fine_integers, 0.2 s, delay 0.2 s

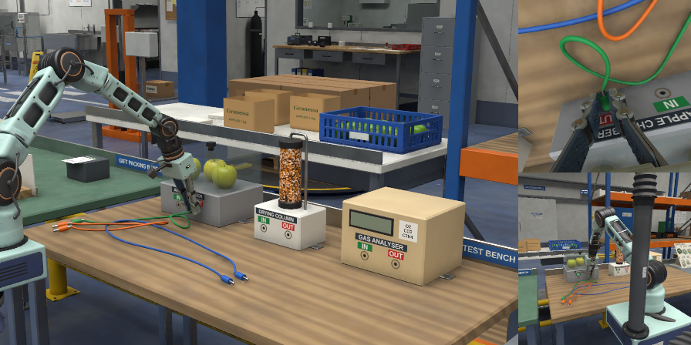R 689 50 54, 36 -1 -93, 1 100 -1, 14. Base. Camera -739 -1525 651, 72 66 -22, 67 -74 0
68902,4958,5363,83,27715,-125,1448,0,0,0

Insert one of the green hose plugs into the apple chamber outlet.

69653,5027,5418,90,27307,-151,0,55,1,-1
